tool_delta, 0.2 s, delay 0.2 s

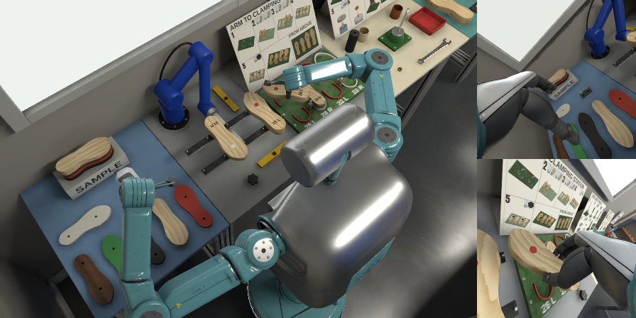R 188 1184 941, 0 100 0, 28 0 96, 38, tips 16 20 124, 22 73 125, 4 73 125. L -280 1014 455, 0 100 0, 64 0 -77, 96, tips 15 12 123, 21 -106 124, 4 -106 125. Base. Camera 1345, 0 88 48, 100 0 0

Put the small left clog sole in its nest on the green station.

R480524552500500560485t504540485i498472491m500485495 L500500500 B500500500
